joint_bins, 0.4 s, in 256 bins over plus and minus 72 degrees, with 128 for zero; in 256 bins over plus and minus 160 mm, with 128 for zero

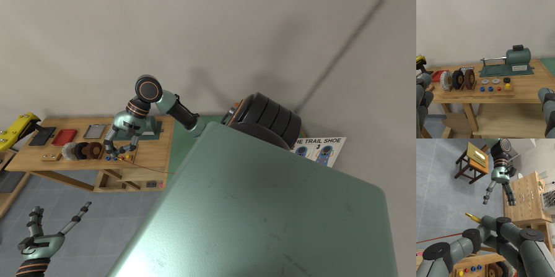R joints 15 18 129 69 -101 -5, 447 -108 1245, 23 75 -62, 60 39 70, 0, tips 0 -3 143, 12 3 145, -12 2 145. L joints 5 12 87 86 -53 -1, 589 134 1075, 62 -76 -19, -78 -59 -20, 126, tips 0 75 145, 12 -74 147, -12 -74 147. Torso joints 901. Base. Head -62 57. Camera 86 -62 1649, 25 -48 -84, -89 -46 0

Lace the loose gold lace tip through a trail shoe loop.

129 125 127 126 126 127 0 128 128 128 128 128 128 128 128 128 129 129 127 129 128 127 255 128 128 128 128 128 128 128 128 128 128 137 147 123 128 128
